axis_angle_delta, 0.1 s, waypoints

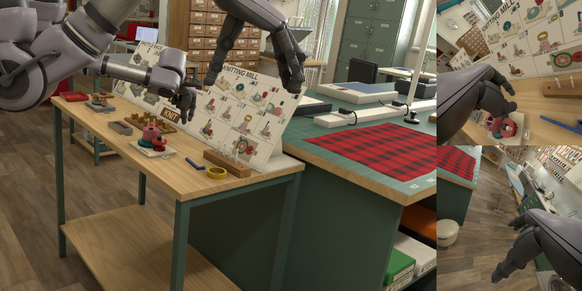R 429 -279 389, 1 0 -100, 100 -1 1, 96, tips 15 -12 123, 26 105 124, 5 106 125, -16 106 122, -40 102 103. L 382 387 131, 2 11 -99, -38 -92 -11, 5, tips 15 -33 124, 22 -61 126, 5 -44 74, -11 -40 66, -27 -38 59. Base. Camera 302 -865 496, 14 93 -33, 99 -12 9

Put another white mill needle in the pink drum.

right position: 0.0 0.0 0.0; rotation: 0.13 0.87 0.47 0.8; thumb: 0.0 0.0 0.0; index: 0.0 0.0 0.0; ring: 0.0 0.0 0.0
left position: 8.1 -3.1 -0.7; rotation: 0.02 -0.15 -0.99 9.5; thumb: 0.0 0.0 0.0; index: 0.0 0.0 0.0; middle: 0.0 0.0 0.0; ring: 0.0 0.0 0.0; little: 0.0 0.0 -0.1
base: 0.0 0.0 0.0
